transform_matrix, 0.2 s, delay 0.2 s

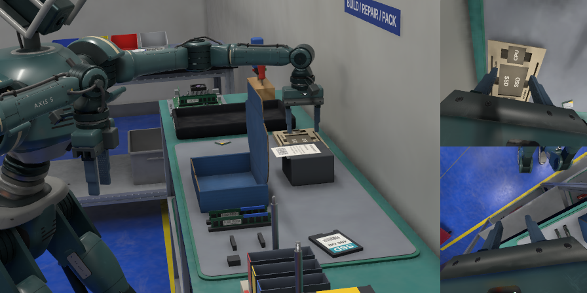R 334 -243 180, 0 0 -100, -17 99 0, 48. L 510 543 71, -2 0 -100, -91 -41 2, 66. Base. Camera 1108 -1385 684, -39 87 -31, 92 39 -6
right matrix: -0.985 -0.170 -0.002 0.334 -0.170 0.985 0.000 -0.243 0.002 0.000 -1.000 0.180; gripper: 0.048
left matrix: 0.411 -0.912 -0.018 0.510 -0.912 -0.411 0.002 0.543 -0.009 0.015 -1.000 0.071; gripper: 0.066
base: 0.000 0.000 0.000

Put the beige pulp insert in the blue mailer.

right matrix: -0.985 -0.170 -0.002 0.334 -0.170 0.985 -0.001 -0.243 0.003 0.000 -1.000 0.180
left matrix: 0.478 -0.878 -0.018 0.489 -0.878 -0.478 0.000 0.580 -0.008 0.016 -1.000 0.071
